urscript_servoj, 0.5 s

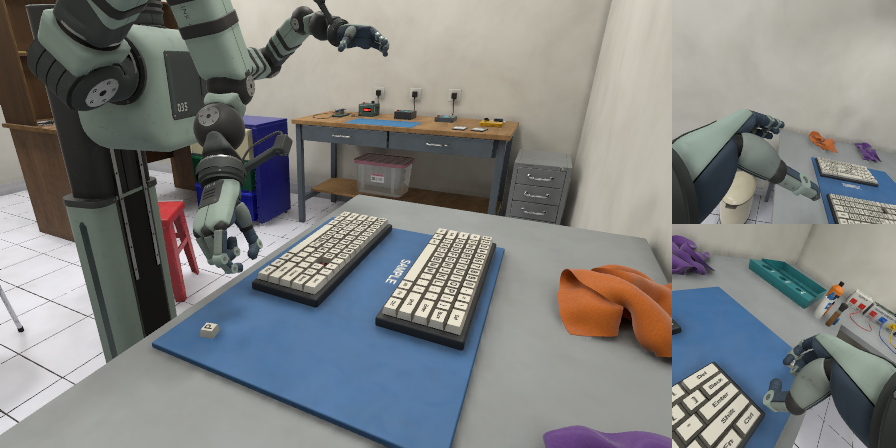R joints 136 13 12 137 58 16 106, 402 -350 64, 39 -2 -92, -5 -100 0, 14, tips 14 21 91, 14 58 91, 6 37 62, -8 34 55. L joints 150 92 64 130 42 -9 -3, 446 223 343, 22 -88 -42, -98 -20 -9, 81, tips 13 10 103, 18 -89 104, 3 -89 105, -11 -90 102. Torso joints 686. Base. Camera 620 -776 311, -21 90 -37, 97 23 0
servoj([2.3788, 0.2227, 0.2173, 2.3853, 1.0036, 0.2744, 1.8533]) # right
rq_move(210) # right
set_thumb([0.014, 0.021, 0.091]) # right
set_index([0.014, 0.058, 0.091]) # right
set_middle([0.006, 0.037, 0.062]) # right
set_ring([-0.008, 0.034, 0.055]) # right
servoj([2.6144, 1.6065, 1.1184, 2.2621, 0.7404, -0.1592, -0.0449]) # left
rq_move(0) # left
set_thumb([0.013, 0.010, 0.103]) # left
set_index([0.018, -0.089, 0.104]) # left
set_middle([0.003, -0.089, 0.105]) # left
set_ring([-0.011, -0.090, 0.102]) # left
set_torso([0.686])
set_base([0.000, 0.000, 0.0000])

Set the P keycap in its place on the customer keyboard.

servoj([2.2849, 0.4648, -0.0067, 2.3961, 0.9335, 0.7060, 1.6838]) # right
rq_move(209) # right
servoj([2.6140, 1.6081, 1.1182, 2.2605, 0.7408, -0.1606, -0.0472]) # left
set_base([0.000, 0.000, 0.0001])
